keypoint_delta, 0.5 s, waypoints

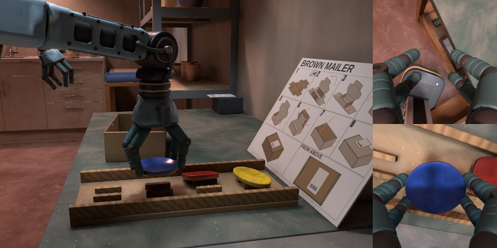R -59 233 626, 0 100 0, 89 0 46, 69, tips 19 -41 131, 19 44 131, -19 44 131, -19 -42 131. L -475 151 1277, 27 95 15, 92 -21 -33, 39, tips 18 28 131, 19 -27 131, -19 -28 131, -19 28 131. Base. Camera 306, 0 24 97, 100 0 0

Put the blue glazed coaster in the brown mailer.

R440462568543499477459499523t500518498i500471496m500472496r500527496 L500500500504499499496501502t500500500i500499500m500500500r500500500 B500500500
